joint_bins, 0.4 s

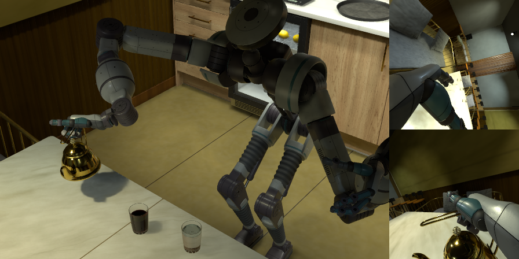R joints 149 53 -122 117 -152 92 -16, 845 -348 968, 79 -4 -61, 14 -96 23, 0, tips 84 118 99, 32 58 73, 7 55 67. L joints 52 37 50 117 70 -81 93, 623 598 1135, 72 -69 11, -67 -64 38, 119, tips 21 13 152, 30 -130 154, 6 -130 154. Torso joints 285. Camera 1731 1066 2050, -63 -56 -54, -65 76 -2

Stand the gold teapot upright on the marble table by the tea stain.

116 131 123 119 115 120 137 0 128 128 128 128 128 128 128 128 128 127 127 128 128 128 128 127 255 128 128 128 128 128 128 128 128 128 131
